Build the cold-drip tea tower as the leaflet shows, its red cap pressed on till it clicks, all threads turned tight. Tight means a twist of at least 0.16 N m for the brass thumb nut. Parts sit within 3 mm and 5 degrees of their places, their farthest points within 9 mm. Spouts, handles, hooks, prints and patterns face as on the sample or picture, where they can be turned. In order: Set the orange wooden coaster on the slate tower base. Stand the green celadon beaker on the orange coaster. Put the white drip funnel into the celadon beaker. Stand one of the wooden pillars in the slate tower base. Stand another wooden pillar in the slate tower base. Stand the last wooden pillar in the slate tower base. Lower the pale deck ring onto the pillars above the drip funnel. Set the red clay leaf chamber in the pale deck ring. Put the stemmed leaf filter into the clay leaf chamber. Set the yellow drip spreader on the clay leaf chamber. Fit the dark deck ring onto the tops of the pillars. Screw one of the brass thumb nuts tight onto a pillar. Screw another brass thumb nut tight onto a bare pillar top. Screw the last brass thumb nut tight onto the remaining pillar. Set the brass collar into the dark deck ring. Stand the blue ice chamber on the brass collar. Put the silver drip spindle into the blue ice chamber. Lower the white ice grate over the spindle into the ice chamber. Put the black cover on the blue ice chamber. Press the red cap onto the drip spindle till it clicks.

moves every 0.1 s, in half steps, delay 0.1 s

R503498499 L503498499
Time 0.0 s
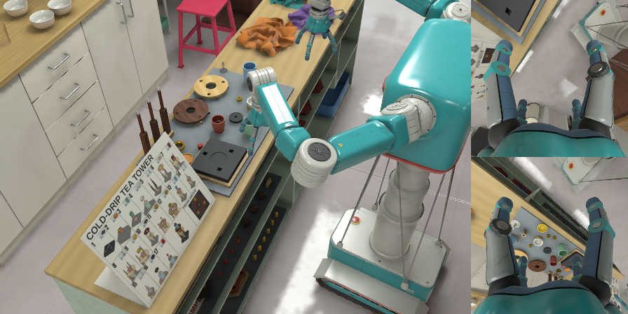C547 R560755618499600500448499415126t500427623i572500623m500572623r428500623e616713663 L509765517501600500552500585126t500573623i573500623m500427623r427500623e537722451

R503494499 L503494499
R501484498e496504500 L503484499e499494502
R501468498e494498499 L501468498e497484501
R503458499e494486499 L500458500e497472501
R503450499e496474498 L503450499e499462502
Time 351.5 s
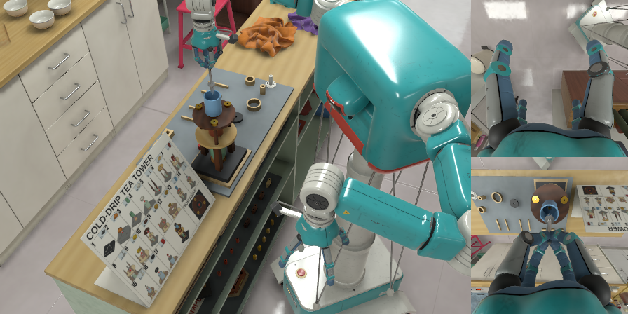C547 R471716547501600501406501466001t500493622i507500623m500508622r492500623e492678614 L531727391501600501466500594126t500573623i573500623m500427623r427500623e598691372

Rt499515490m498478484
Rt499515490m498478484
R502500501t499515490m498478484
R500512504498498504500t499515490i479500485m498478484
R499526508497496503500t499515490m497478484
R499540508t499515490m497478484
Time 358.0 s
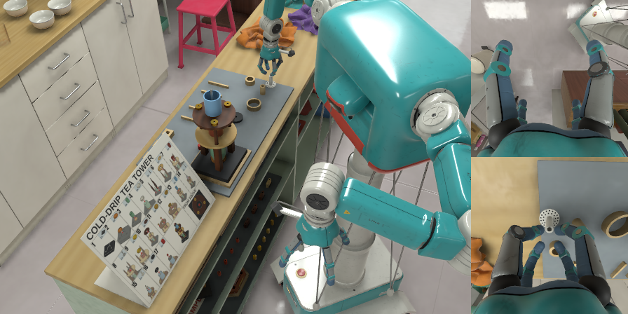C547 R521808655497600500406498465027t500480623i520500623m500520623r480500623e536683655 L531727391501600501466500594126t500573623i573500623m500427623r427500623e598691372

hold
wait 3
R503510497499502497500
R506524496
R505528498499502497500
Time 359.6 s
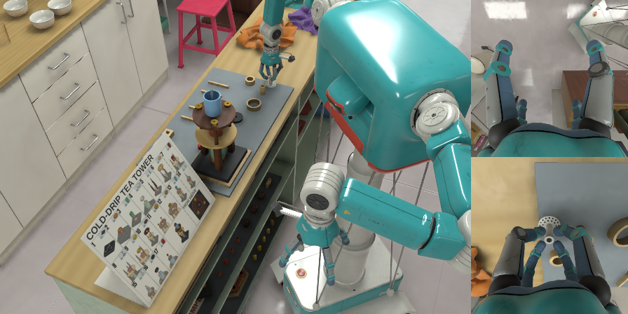C547 R521814654499600499406499467020t500484623i516500623m500517623r483500623e535689655 L531727391501600501466500594126t500573623i573500623m500427623r427500623e598691372

Rt500505500i495500500m500496500
Rt500505500i495500500m500496500r505500500
Rt500505500i494500500m500495500r505500500
Rt500501500i496500500m500499500r503500500
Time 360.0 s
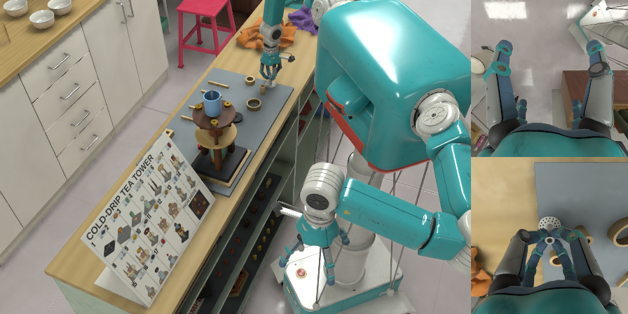C547 R521814654499600499406499467012t500489624i512500624m500514623r486500623e535689655 L531727391501600501466500594126t500573623i573500623m500427623r427500623e598691372

Rt500506496i490500494m500491495r509500495
Rt500512492i482500488m500482489r518500489
Rt500517488i476500482m500476484r524500483
Rt500516490i477500484r523500485
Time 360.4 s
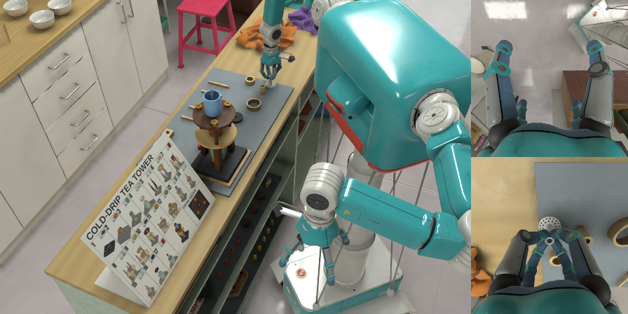C547 R521814654499600499406499467009t500490623i510500623m500512622r488500623e535689655 L531727391501600501466500594126t500573623i573500623m500427623r427500623e598691372

R502486501m500478486
R503464499t500515491
R503436499
R501408498501500498500
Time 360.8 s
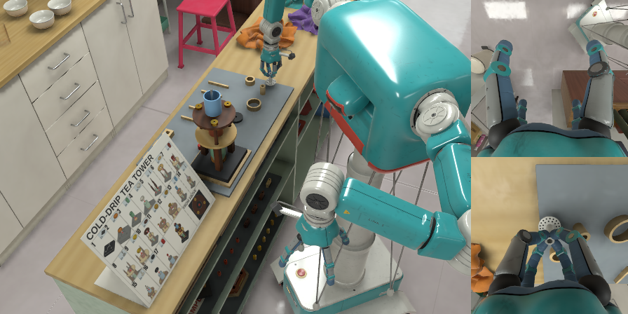C547 R522807654499600499406499467008t500491622i510500623m500512622r488500623e537683655 L531727392501600501466500594126t500573623i573500623m500427623r427500623e598691372

R497398486
R488400467498500499500
R476412448e541438485
R466426431
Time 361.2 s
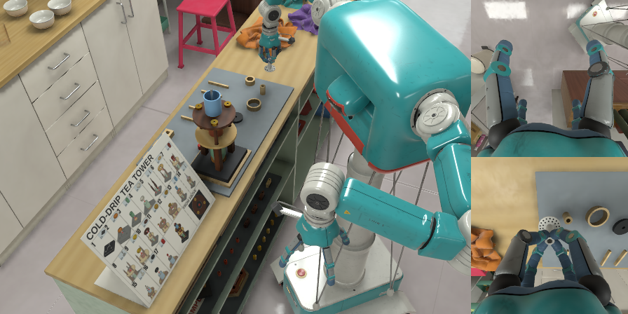C547 R520788650500600499406500467008t500491622i510500623m500512622r488500623e542669652 L531727391501600501466500594126t500573623i573500623m500427623r427500623e598691372

R463438419
R460442415
R458444415
R458444416
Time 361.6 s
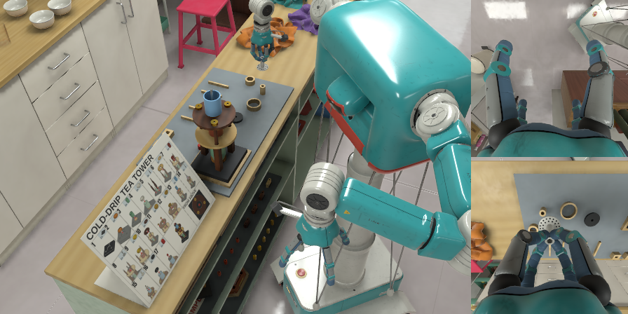C547 R512775632500600499406500467008t500491622i510500623m500512622r488500623e548662650 L531727391501600501466500594126t500573623i573500623m500427623r427500623e598691372

R458444415
R458442415
R460444415
R460444415
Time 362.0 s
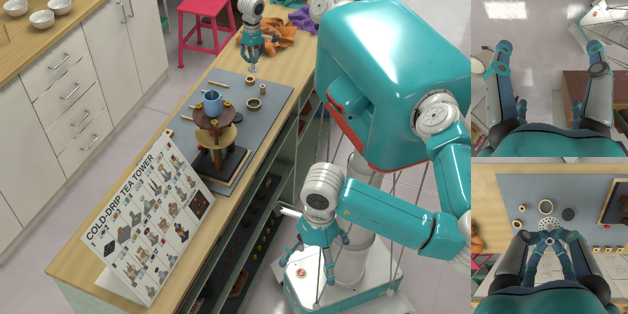C547 R503763614500600500406500466008t500491622i510500623m500512622r488500623e546663650 L531727391501600501466500594126t500573623i573500623m500427623r427500623e598691372

R461444414
R461442414
R460442415
R460444415
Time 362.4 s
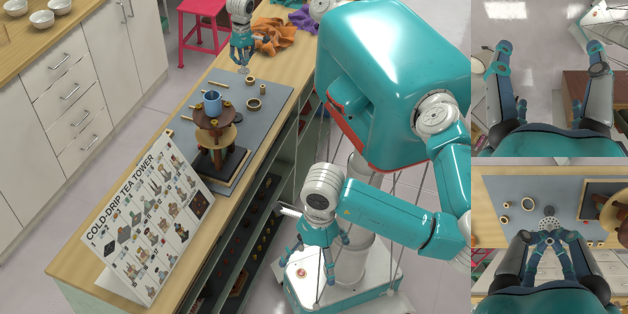C547 R495751596500600500406500466008t500491622i510500623m500512622r488500623e536671651 L531727391501600501466500594126t500573623i573500623m500427623r427500623e598691372

R460444415
R461442414e411542459
R461442414
R463444414
